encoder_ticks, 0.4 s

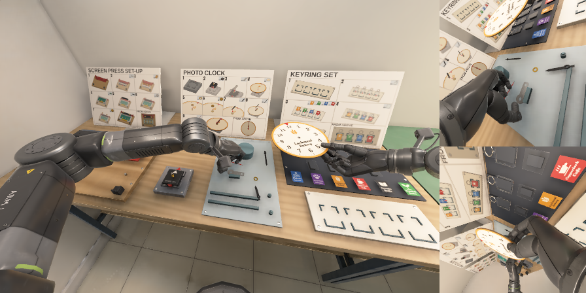R joints 91 75 -82 103 -56 41 -55, 567 -246 926, 47 88 7, 16 -1 -99, 0, tips 15 41 124, 23 53 125, 5 52 125, -10 43 56, -22 42 51. L joints 97 39 -88 109 68 -57 32, 521 45 833, 2 -2 -100, -72 70 -3, 21, tips 16 -22 107, 17 -72 108, 6 -44 74, -10 -40 66, -21 -39 59. Torso joints 169. Base. Head 10 32. Camera 175 14 1254, 72 15 -68, 17 -99 -3
3079,2897,1113,3220,1408,2511,1419,0,15,41,124,23,53,125,5,52,125,-10,43,56,-22,42,51,3154,2488,1046,3290,2822,1403,2414,21,16,-22,107,17,-72,108,6,-44,74,-10,-40,66,-21,-39,59,169,0,0,2048,2161,2412

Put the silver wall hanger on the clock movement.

3079,2897,1113,3221,1408,2509,1418,0,16,73,107,20,37,117,5,37,117,-11,43,56,-21,41,51,3138,2487,1040,3292,2799,1410,2427,21,16,-22,107,16,-72,108,6,-44,74,-10,-41,66,-21,-39,59,169,0,0,2048,2160,2412
